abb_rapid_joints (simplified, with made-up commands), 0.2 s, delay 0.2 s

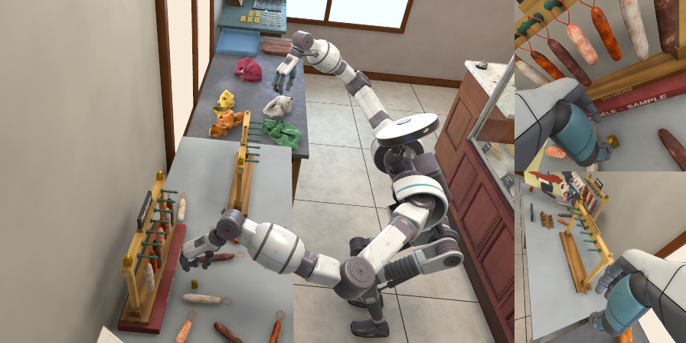R joints -23 107 95 92 115 -90 -19, 657 -454 345, 0 0 -100, 70 72 0, 37, tips 22 29 153, 30 87 155, 6 86 154. L joints 123 55 -70 72 63 -74 32, 939 515 105, 0 -1 -100, -96 -29 1, 26, tips 22 -26 153, 22 -90 155, 8 -55 93. Torso joints 274. Base. Camera 758 1468 1332, 0 -78 -62, -100 -6 8
T_ROB_R: MoveAbsJ [-22.8,106.7,95.5,92.1,115.4,-89.6,-18.9], v10, fine, tool0;
T_ROB_R: g_MoveTo 36.8;
T_ROB_R: Set_thumb [21.6,29.3,153.4];
T_ROB_R: Set_index [30.4,86.9,155.1];
T_ROB_R: Set_middle [5.6,86.2,154.2];
T_ROB_L: MoveAbsJ [122.6,55.0,-69.7,72.1,63.3,-74.2,32.5], v10, fine, tool0;
T_ROB_L: g_MoveTo 25.5;
T_ROB_L: Set_thumb [21.5,-26.4,152.9];
T_ROB_L: Set_index [21.9,-89.9,154.9];
T_ROB_L: Set_middle [8.3,-54.7,92.6];
Set_torso [274.0];
Set_base [0.0,0.0,0.0];

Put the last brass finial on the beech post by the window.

T_ROB_R: Set_thumb [21.8,29.4,153.4];
T_ROB_R: Set_index [30.3,86.9,155.1];
T_ROB_R: Set_middle [5.7,86.2,154.2];
T_ROB_L: MoveAbsJ [120.5,55.5,-69.5,71.4,62.6,-71.6,32.1], v50, fine, tool0;
T_ROB_L: g_MoveTo 25.9;
T_ROB_L: Set_thumb [21.7,-26.2,152.9];
T_ROB_L: Set_index [22.5,-90.1,154.8];
T_ROB_L: Set_middle [8.3,-54.8,92.9];
Set_base [-0.1,0.0,0.0];
